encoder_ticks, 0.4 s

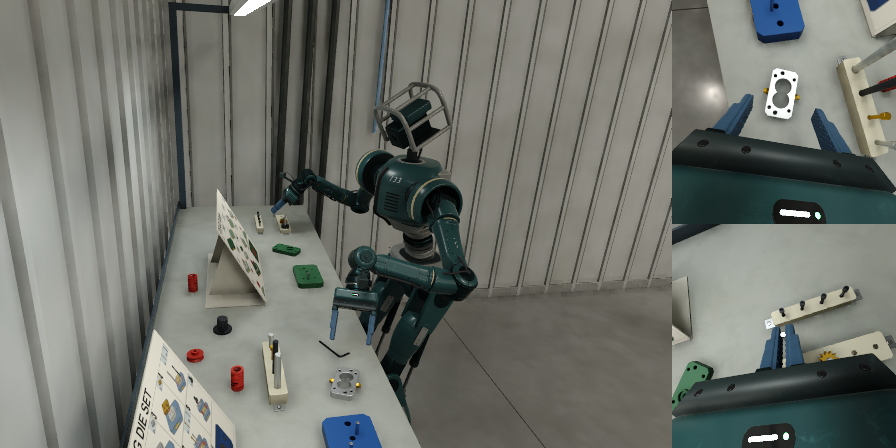R joints -18 44 33 128 -141 79 20, 403 -475 99, 66 -20 -72, -28 -96 1, 6. L joints 26 60 -14 98 -151 93 64, 489 549 108, 33 52 -79, 83 -56 -2, 82. Torso joints 426. Base. Camera 968 1523 817, -37 -86 -35, -92 38 6
1844,2545,2422,3500,449,2948,2281,6,2345,2736,1892,3167,328,3112,2772,82,426,0,0,2048

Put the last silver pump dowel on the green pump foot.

2030,2556,2135,3552,296,3053,2476,0,2345,2736,1893,3167,329,3111,2772,82,426,0,0,2048
